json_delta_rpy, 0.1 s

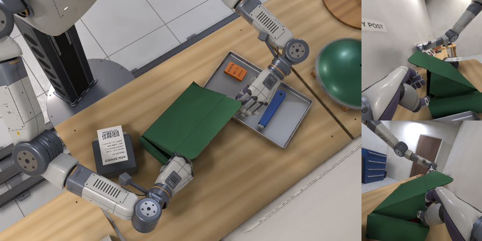R 561 -156 119, -28 51 -81, 27 85 45, 0, tips 16 41 124, 23 53 125, 5 54 127, -12 47 122, -28 49 109. L 616 92 142, -34 -46 -82, -17 89 -43, 30, tips 16 -24 124, 21 -69 125, 3 -69 126, -12 -70 122, -28 -72 109. Base. Camera 701 -422 1238, -16 31 -94, 82 57 5

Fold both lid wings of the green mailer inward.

{"right": {"grip": 0.01}, "left": {"position": {"x": -3.0, "y": 6.1, "z": 2.4}, "rotation": {"roll": 1.4, "pitch": -0.3, "yaw": 3.8}, "grip": 0.31}}
